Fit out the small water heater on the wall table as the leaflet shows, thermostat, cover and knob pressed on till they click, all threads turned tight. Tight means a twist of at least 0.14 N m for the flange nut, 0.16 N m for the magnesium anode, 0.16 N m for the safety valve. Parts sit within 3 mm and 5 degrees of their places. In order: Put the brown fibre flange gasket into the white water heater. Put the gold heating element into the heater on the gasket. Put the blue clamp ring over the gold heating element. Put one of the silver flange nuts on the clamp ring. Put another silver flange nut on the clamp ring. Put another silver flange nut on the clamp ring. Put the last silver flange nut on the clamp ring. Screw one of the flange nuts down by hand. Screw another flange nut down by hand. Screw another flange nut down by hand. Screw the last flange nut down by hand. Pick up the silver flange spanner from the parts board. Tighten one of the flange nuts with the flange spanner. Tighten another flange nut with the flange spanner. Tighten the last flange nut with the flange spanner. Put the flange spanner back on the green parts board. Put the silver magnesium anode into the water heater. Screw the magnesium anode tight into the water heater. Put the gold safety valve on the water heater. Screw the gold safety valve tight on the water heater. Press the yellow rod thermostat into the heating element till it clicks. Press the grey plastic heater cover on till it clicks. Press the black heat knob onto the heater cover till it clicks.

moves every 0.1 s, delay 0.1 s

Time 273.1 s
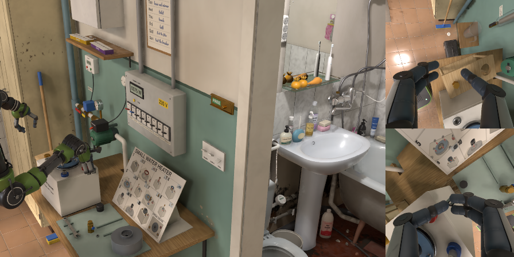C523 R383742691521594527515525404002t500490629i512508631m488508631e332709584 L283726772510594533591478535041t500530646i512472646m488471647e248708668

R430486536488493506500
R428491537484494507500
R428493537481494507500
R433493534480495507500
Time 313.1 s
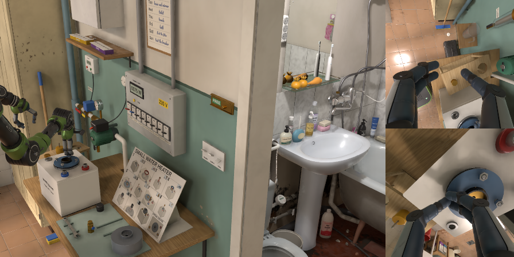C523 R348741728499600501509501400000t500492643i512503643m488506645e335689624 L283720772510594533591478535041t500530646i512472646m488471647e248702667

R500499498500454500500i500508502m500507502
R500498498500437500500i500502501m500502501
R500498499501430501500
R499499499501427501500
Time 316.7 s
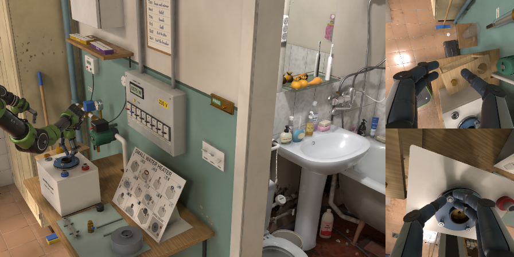C523 R348741727502600500593498462010t500486645i512514647m488513647e342679636 L283720772510594533591478535041t500530646i512472646m488471647e248702667

Rt500499500i500494500m500500501
R499500497500496501500t500504499i500497499m500497499
R500500498500530500500t500512495i500492496m500490496
R500500498500555500500t500519490i500487493m500484492
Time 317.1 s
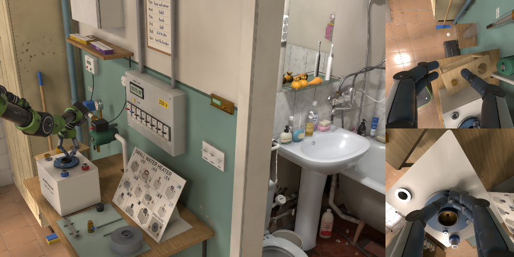C523 R348741727500600501599500511005t500488646i512507647m488512647e345668646 L283720772510594533591478535041t500530646i512472646m488471647e248702667

R501500498500568500500t500520489i500487493m500483492
R501500498500574500500t500519490i500489494
R501502499501576501500t500511495i500494497m500490496
R501502499501576501500t500512494m500489495
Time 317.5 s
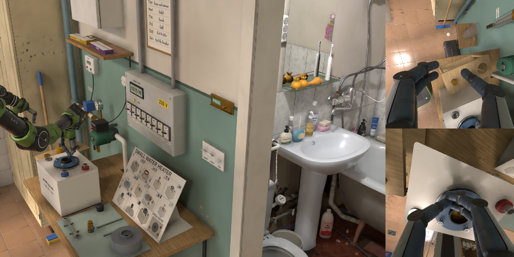C523 R348741727501600500586499449000t500495642i512501643m488506645e342680635 L283720772511594533591478535041t500530646i512472646m488471647e248702667

R501502498501576500500t500513494i500492496
R501501498502562500500t500511495i500494497m500490496
R500500498502539500500t500503499i500502500m500497498
R499499498502517500500t500493503i500510503m500505501
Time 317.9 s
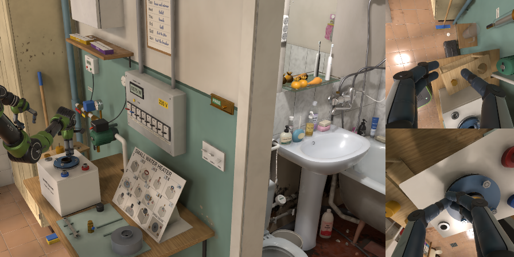C523 R348741728500600499523499403000t500496642i512501643m488506645e336688626 L283720772510594533591478535041t500530646i512472646m488471647e248702667

R499498498501504500500t500489503i500513503m500508501
R499498498500487500500t500490503i500514504m500509502
R499499498500464500500t500492502
R500498498500445500500t500497501i500503501m500502501
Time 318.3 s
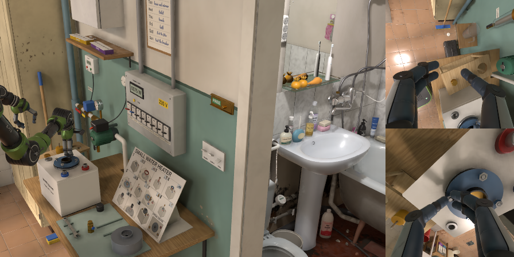C523 R348741727500600500512500401008t500487645i512512646m488512646e335689624 L283720772510594533591478535041t500530646i512472646m488471647e248702667

R500498499501433500500t500499500
R500498499501428501500
R499499499501426501500
R499499499501426501500t500505500i500494500m500495500
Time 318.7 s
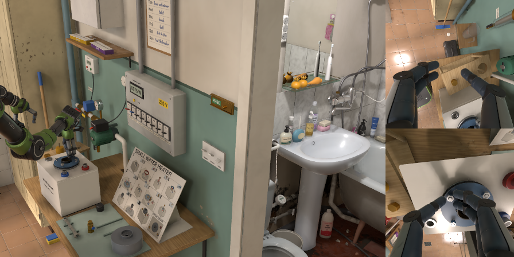C523 R348741727501600499570499428013t500484645i512515647m488514647e340684630 L283720772510594533591478535041t500530646i512472646m488471647e248702667

R499500499501426501500
R499500498500440502500t500505500i500494500m500494500
Rt500499500i500494500m500499500
R499500497500496501500t500504498i500497498m500496498
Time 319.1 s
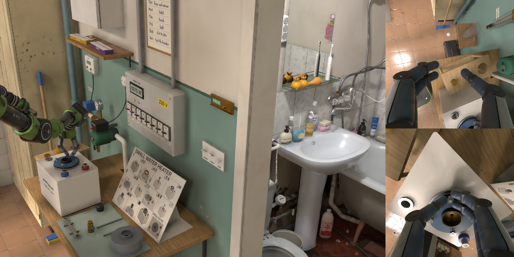C523 R348741727501600501600499500006t500487646i512510647m488511647e344671644 L283720772510594533591478535041t500530646i512472646m488471647e248702667

R500500498500530500500t500512495i500492496m500490496
R501500498500554500500t500519491i500488493m500484493
R501499498500568500500t500520490i500488494m500482492
R501499499500574500500t500519490i500492497
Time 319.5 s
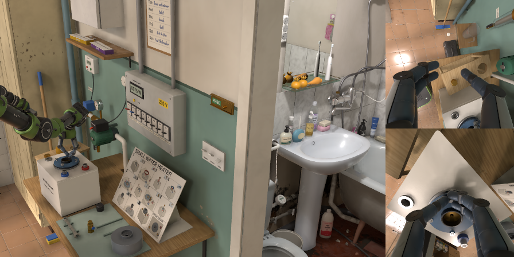C523 R348742727501600500599500486000t500490645i512503644m488509647e344674641 L283720772510594533591478535041t500530646i512472646m488471647e248702667

R501501499501576500500t500512494i500494497m500488494
R501502499501576500500
R501502499502576500500t500513493i500493497m500489494
R501501499502562500500t500511494i500495498m500491495
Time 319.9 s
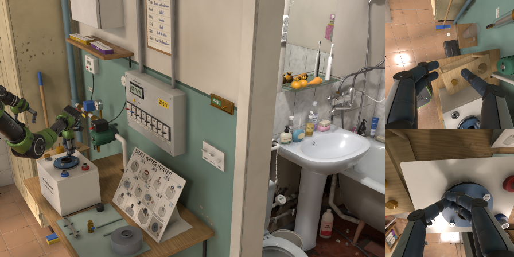C523 R348741727501600499558498419000t500495642i512500642m488504645e339685629 L283720772511594533591478535041t500530646i512472646m488471647e248702667

R501500499t500503498i500503501m500500499
R500499498502516500500t500493502i500511503m500509502
R500498498501503500500t500489503i500514504m500512503
hold
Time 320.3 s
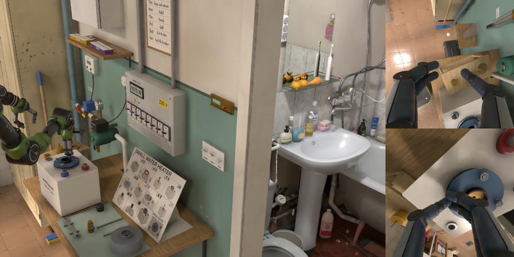C523 R348741728500600500510500400000t500494642i512501642m488504644e335689625 L283720772510594533591478535041t500530646i512472646m488471647e248702667

Rt500494502i500513505m500508502
R500500498500499500500i500513504m500503500
Ri500507502m500501500
R500498499i500501500
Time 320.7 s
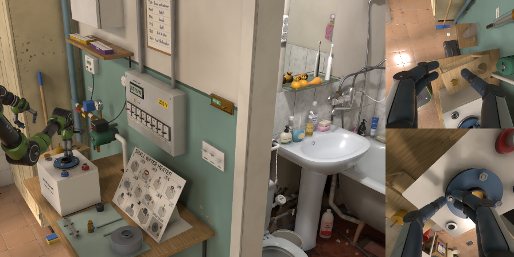C523 R348741727500600500510500401012t500485645i512514647m488514646e335689624 L283720772510594533591478535041t500530646i512472646m488471647e248702667

Ri500498499
R500499498500496500500
R500499498500478500500i500498500
R500499497500456500500
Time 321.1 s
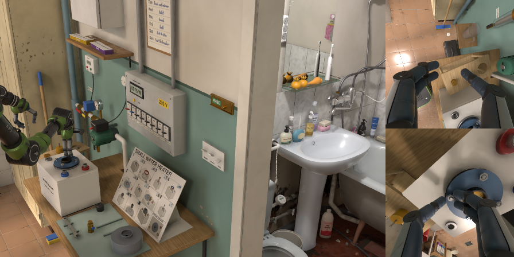C523 R348741728500600500513500401013t500485645i512515646m488514646e335689624 L283720772510594533591478535041t500530646i512472646m488471647e248702667

R500499498500439500500
R500498499501430500500
R500499499501427501500
R500499499501426501500t500504500i500495500m500497501
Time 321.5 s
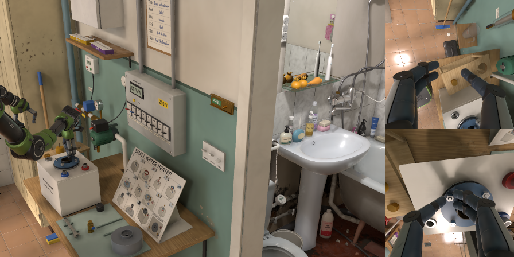C523 R348741727502600499570498428012t500485645i512514647m488513646e339685629 L283720772510594533591478535041t500530646i512472646m488471647e248702667

R499499499500426502500
R498500498500430502500t500505500i500494500m500495500
R498499497500451502500t500499500i500494500m500494500
R499500497500478501500i500494500m500499500
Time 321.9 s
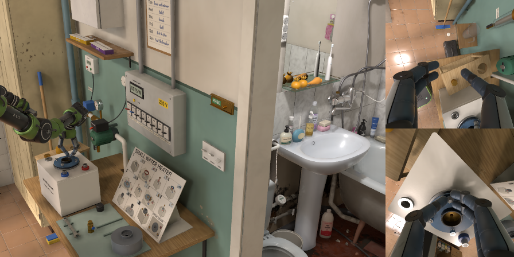C523 R348741728501600501600499500005t500488646i512509647m488511647e344673642 L283720772510594533591478535041t500530646i512472646m488471647e248702667

R500500497500514501500t500508497i500495497m500493497
R500500498500543500500t500517493i500491495m500488494
R500500498500563500500t500522489i500487493m500483492
R500500498500572500500i500489494m500485493
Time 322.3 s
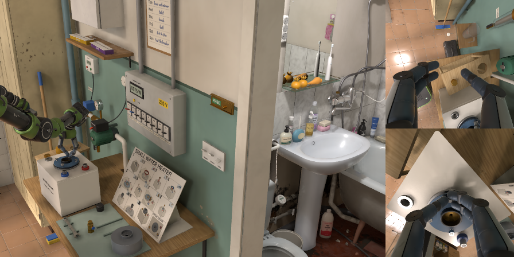C523 R348741727501600500599499486000t500491644i512503644m488508646e344672643 L283720772510594533591478535041t500530646i512472646m488471647e248702667

R501501499501575501500t500511494i500494497m500490495
R501501499501576501500t500511495m500490496
R501501499501576501500t500512494i500493496m500489495
R500501499502572500500
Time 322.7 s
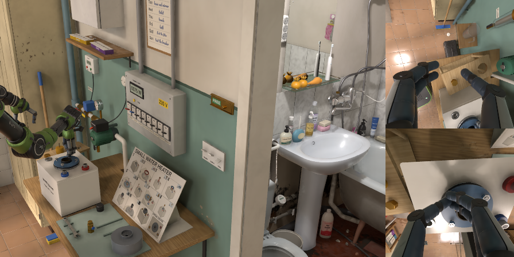C523 R348741727501600499558498419000t500495642i512501644m488506645e340684630 L283720772510594533591478535041t500530646i512472646m488471647e248702667

R500500499502551500500t500507497i500498499m500494497
R500499499502527500500t500498501i500506502m500502500
R500498499502508500500t500491503i500512503m500508501
R499497498501496500500t500490503i500512503m500509502
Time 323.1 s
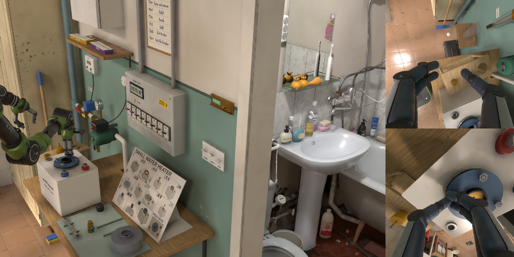C523 R348741728500600500509500400000t500494643i512503644m488506645e336689625 L283720772510594533591478535041t500530646i512472646m488471647e248702667

R499498498500476499500t500491503i500509502m500509502
R499498498500454499500m500504501
R499498499500438500500m500501500
R500498499501430501500
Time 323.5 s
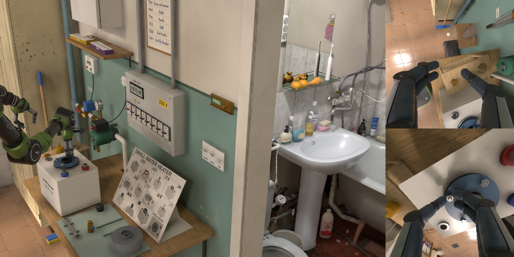C523 R348741727501600499538499407012t500485646i512513647m488514647e336688625 L283720772510594533591478535041t500530646i512472646m488471647e248702667

R500499499501427501500
R500499499501426502500t500505500i500496500m500497501
R499499499500426502500t500506500i500495500m500495500
R498499498500430502500t500506500i500495500
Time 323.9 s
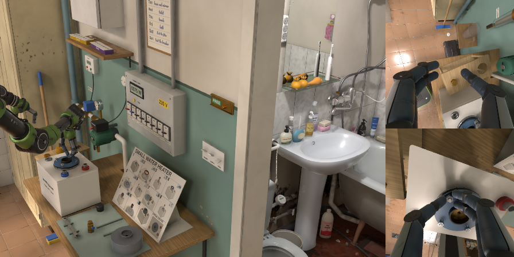C523 R348741727502600500593498462009t500486646i512512647m488513647e342680635 L283720772510594533591478535041t500530646i512472646m488471647e248702667

R498499497500451502500t500500499i500495500m500494500
R499500497500478501500t500500499i500495500m500499500
R500500498500514500500t500507497i500497498m500495498
R501500498500543500500t500516494i500492496m500489495
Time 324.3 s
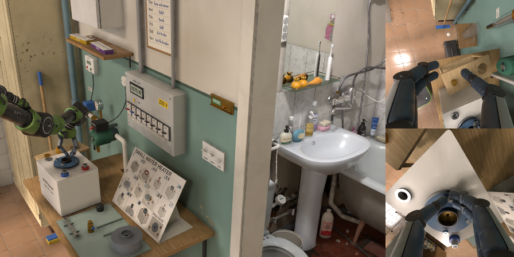C523 R348741727500600501599500511005t500487646i512507647m488511648e345668646 L283720772510594533591478535041t500530646i512472646m488471647e248702667

R500500498500563500500t500522489i500488493m500484492
R501500498500572500500t500522489m500482491
R501501499500575501500t500514493i500494497m500489495
R501502499501576501500
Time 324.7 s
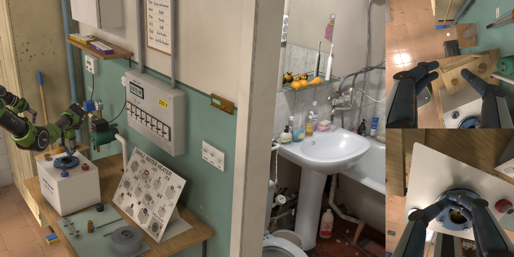C523 R348741727501600499586499449000t500496643i512502644m488506645e342679636 L283720772511594533591478535041t500530646i512472646m488471647e248702667

R501502498501576501500t500513494i500493497
R501501498502572500500m500489495
R500500498502551500500t500507496i500498498m500494497
R500499498t500497500i500506501m500502500
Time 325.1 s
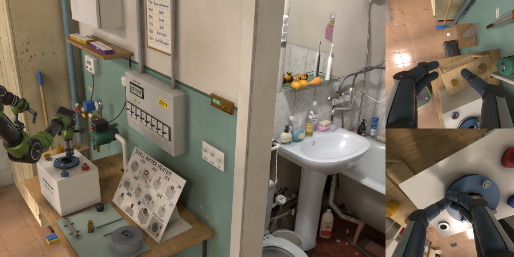C523 R348741728500600499523499403000t500496643i512502644m488506645e337687626 L283720772510594533591478535041t500530646i512472646m488471647e248702668

R500498498501509500500t500490502i500511502m500507501
R499497498501500500500t500489503i500512504m500508502
Ri500509503m500507502
Ri500504501
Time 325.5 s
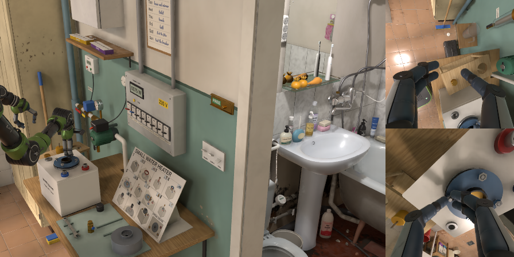C523 R348741727500600500510500400008t500487645i512512646m488512646e335689624 L283720772510594533591478535041t500530646i512472646m488471647e248702667

R500499499m500501500
hold
hold
R500499498500477499500
R500499498499454499500
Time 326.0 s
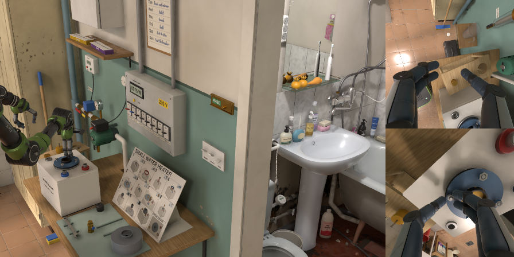C523 R348741728500600500511500401012t500485646i512514647m488514647e335689624 L283720772510594533591478535041t500530646i512472646m488471647e248702667

R500499498500436500500
R500499499500429501500
R500499499500427502500
R499499499500426502500t500504500i500496500m500496500
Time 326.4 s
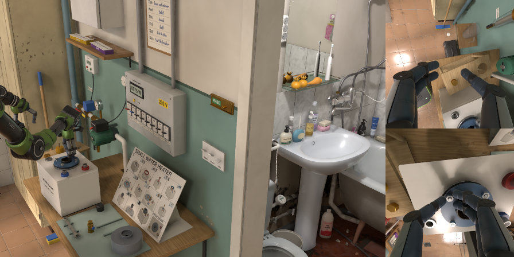C523 R348741727502600499570498429012t500485646i512514647m488513646e339685629 L283720772510594533591478535041t500530646i512472646m488471647e248702667

R499499499500426502500t500505500i500495500
R498500498500430502500t500505500i500495500m500495500
R499499497500451502500t500499500i500495500m500495500
R499500497500478501500t500499499i500495500m500501500
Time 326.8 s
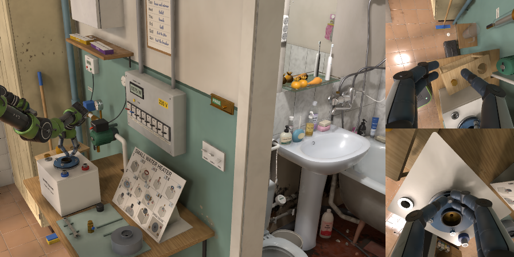C523 R348741728501600500600499500005t500488646i512509647m488510647e344672643 L283720772510594533591478535041t500530646i512472646m488471647e248702667

R500500497500514501500t500502499i500499500m500499499
R500500498500543500500t500511496i500495497m500493497
R500500498500563500500t500518493i500491495m500487495
R500500498501572500500t500522489i500487493m500482492
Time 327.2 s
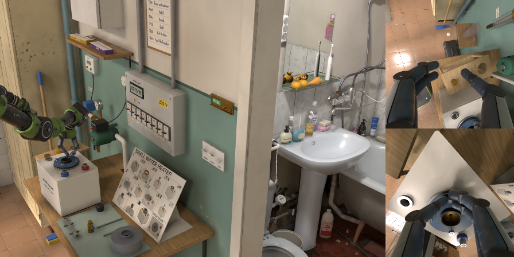C523 R348742727501600500599499487002t500489645i512505646m488510646e344671643 L283720772510594533591478535041t500530646i512472646m488471647e248702667

R501500499501575500500t500519491i500490495m500486494
R502501499501576500500t500510495i500495498m500491496
R502501498501576500500t500510495m500490496
R501501498502572500500
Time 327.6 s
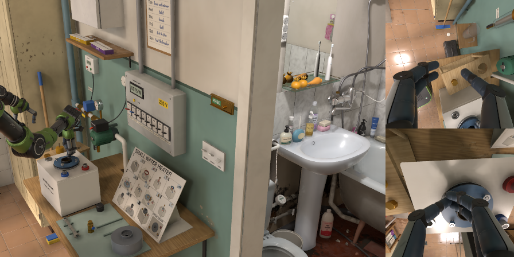C523 R348741728501600498558498419000t500495643i512502644m488506645e340684631 L283720772511594533591478535041t500530646i512472646m488471647e248702667

R501500498503551500500t500506497i500498499m500494497
R500499498502527500500t500497501i500506502m500502500
R500498498501508500500t500491503i500512503m500508501
R500498498501496500500t500490503i500513503m500509501
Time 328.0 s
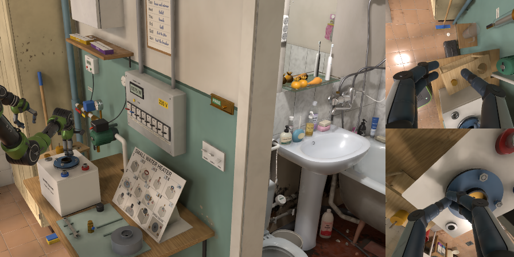C523 R348741727500600500509500400000t500494643i512503644m488506645e335689625 L283720772510594533591478535041t500530646i512472646m488471647e248702667

R499498499500475500500t500491503i500509502m500509502
R499498499500454500500t500494501m500504500
R499498499500438500500t500498500i500501500m500501500
R500498499501430500500
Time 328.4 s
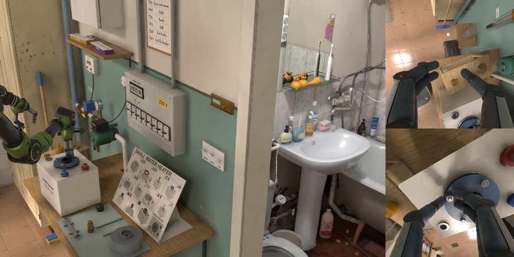C523 R348741727501600499538499407013t500484646i512514647m488514646e337688626 L283720772510594533591478535041t500530646i512472646m488471647e248702667

R499499499501427501500t500501500
R500499499501426502500t500504500i500496500m500497501
R499499499500426502500t500505500i500495500m500496500
R499499498500430502500t500505500i500495500m500495500
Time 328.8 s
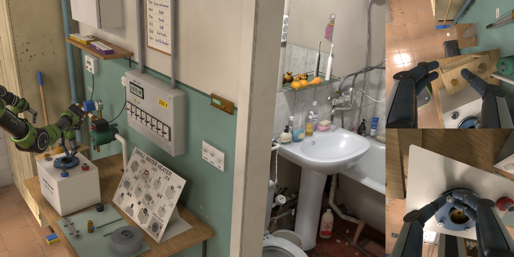C523 R348741727502600500593498463010t500486646i512513647m488513647e342680635 L283720772510594533591478535041t500530646i512472646m488471647e248702667

R499499498500451502500t500501500i500495500m500495500
R499500497500478501500i500495500m500499500
R500500497500514501500t500503499i500499500
R500500498500543500500t500510496i500495497m500493497
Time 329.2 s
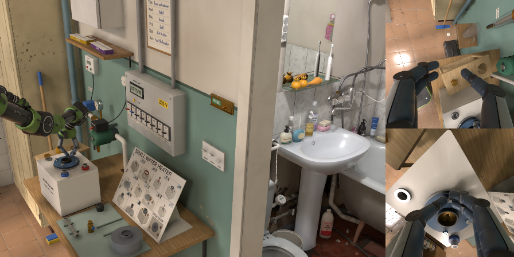C523 R348741728500600500599500511005t500487646i512507647m488510647e345667647 L283720772510594533591478535041t500530646i512472646m488471647e248702667

R500500498500563500500t500518492i500490494m500487494
R500500498500572500500t500522489i500486493m500482492
R501500498501575500500t500518490i500491495m500484492
R501502498501576500500t500513493i500494497m500488494
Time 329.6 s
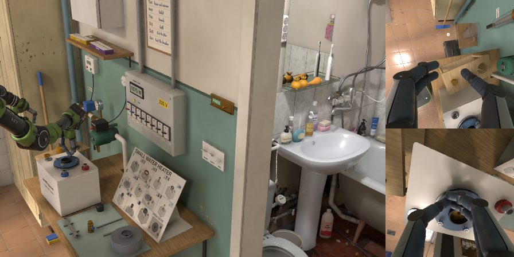C523 R348741727501600499586498450000t500495643i512501643m488505645e342679637 L283720772511594533591478535041t500530646i512472646m488471647e248702667

R502501499502576500500i500494497m500490495
R502501499502572500500
R501500499503551500500t500508496i500499499m500495497
R501499499502527500500t500498500i500507502m500503500
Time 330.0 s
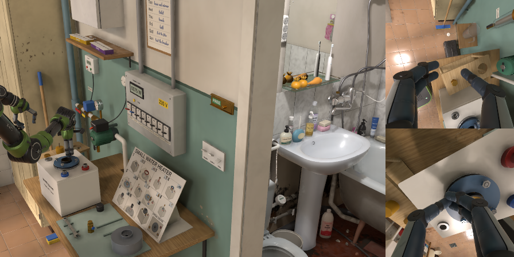C523 R348741728500600498523498403000t500495642i512500643m488504644e337687626 L283720772510594533591478535041t500530646i512472646m488471647e248702668

R500498499502509500500t500491503i500513504m500509502
R500497498501500500500t500490503i500513504m500510502
Ri500512504m500510503
Ri500505501m500504501
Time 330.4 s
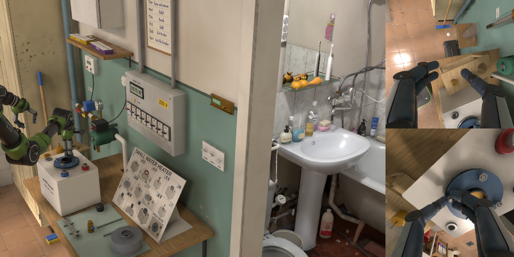C523 R348741727500600500510500401007t500487645i512511646m488512646e335689624 L283720772510594533591478535041t500530646i512472646m488471647e248702667

hold
Rm500499500
R500499499
hold
R501499499500488500500
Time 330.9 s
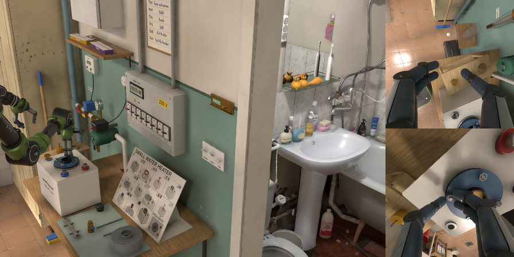C523 R348741727500600500511500401012t500485645i512514646m488514647e335689624 L283720772510594533591478535041t500530646i512472646m488471647e248702667

R500499498499466500500
R500499498499446500500
R499499499500434501500
R500499500501429501500
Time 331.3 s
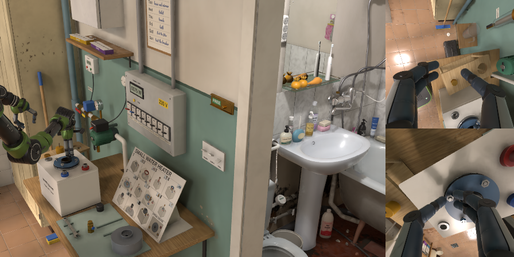C523 R348741727501600499538498408012t500485645i512515646m488514647e337687626 L283720772510594533591478535041t500530646i512472646m488471647e248702667

R499499499501427502500
R499499499501426502500t500504500i500495500m500495500
R499500498500426502500
R499500498500439502500t500505500m500494500
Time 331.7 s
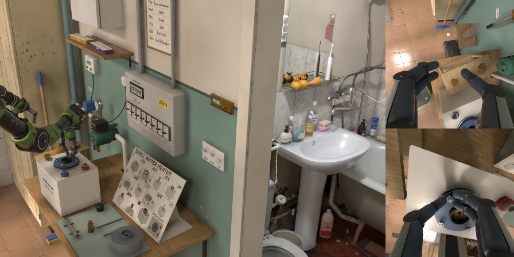C523 R348741727502600500593498462011t500486645i512514646m488513647e342678637 L283720772510594533591478535041t500530646i512472646m488471647e248702667

Rt500499500i500495500m500499500
R499500497499496501500i500495500
R500500497500530500500i500495500m500500499
R500500498500555500500t500505498i500498499m500495498
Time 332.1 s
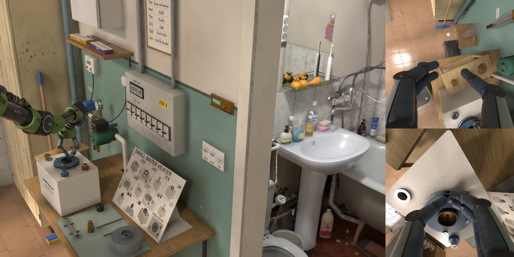C523 R348742728500600500599500511006t500487646i512508647m488511647e345667647 L283720772510594533591478535041t500530646i512472646m488471647e248702667

R500500498500568500500t500513495i500494496m500489496
R500499498501574500500t500520491i500489494m500483493
R500499499501575500500t500520490i500488494m500483492
R501500499501576500500t500514493i500494497m500488495
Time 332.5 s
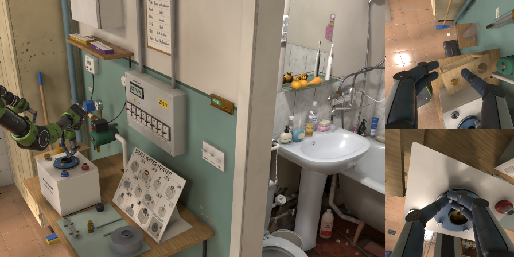C523 R348742727501600499586498449000t500491644i512502644m488506646e342680635 L283720772510594533591478535041t500530646i512472646m488471647e248702667

R501501499502576500500t500509496i500496498m500491496
R501500499502563500500t500508497i500497499m500492497
R500499499t500501500i500504501m500499499
R500498499502517500500t500493502i500511503m500506501
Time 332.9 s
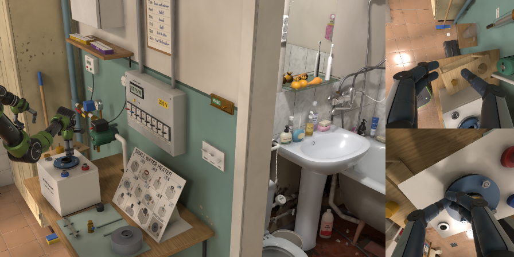C523 R348741727500600498523498403000t500495642i512501643m488505645e336688626 L283720772510594533591478535041t500530646i512472646m488471647e248702668

R500498499501503499500t500490503i500513503m500509501
R499498498501486500500i500513503m500510501
R499498498500464500500i500507502m500508501
R499498498500445500500i500502501m500503501
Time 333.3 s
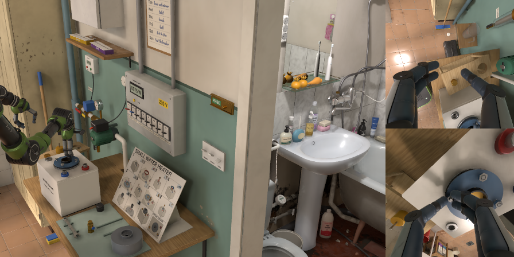C523 R348741728500600499512499401008t500487645i512512646m488512646e335689625 L283720772510594533591478535041t500530646i512472646m488471647e248702667

R499498499500433500500m500500501
R500498499501428501500
R500499499501426502500m500501500
R500499499501426502500t500505500i500494500m500494500
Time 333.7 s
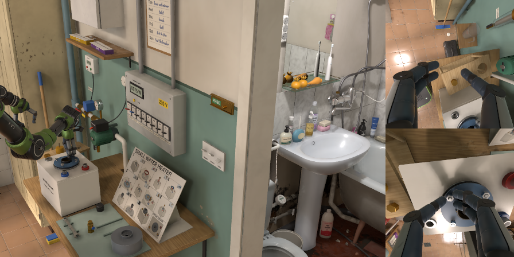C523 R348741727502600499570498429012t500485646i512514647m488514647e340684631 L283720772510594533591478535041t500530646i512472646m488471647e248702667

R499500499500426502500
R498499498500439502500t500505500i500494500
R498499497t500500499i500494499m500499499
R499500497499496501500t500505498i500496498m500495498
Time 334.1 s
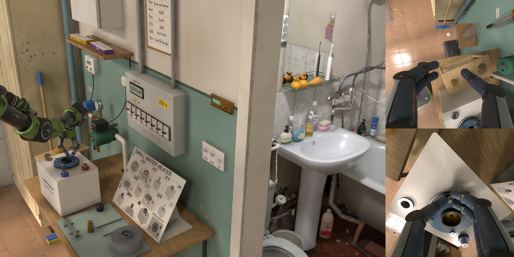C523 R348741728501600500600499500005t500487646i512509647m488510647e344670644 L283720772510594533591478535041t500530646i512472646m488471647e248702667

R500500498500530500500t500513494i500492496m500489495
R501500498500555500500t500515493i500491495m500486494
R501500498500568500500t500512495i500494497m500488495
R501500498501574500500t500504499i500501500m500492497
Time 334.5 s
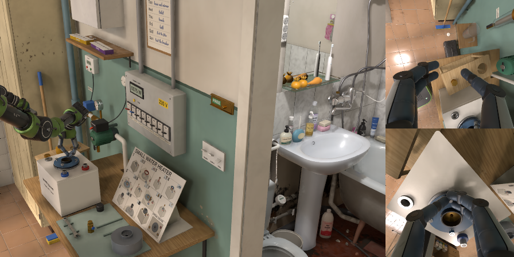C523 R348741728501600500599499486000t500492644i512502644m488509646e344673642 L283720772510594533591478535041t500530646i512472646m488471647e248702667

R500501499501575500500m500496499
R500502499501576500500t500503499m500495498
R500502499501576500500t500504498i500498500
R500501499502563500500t500503499i500499500m500496498
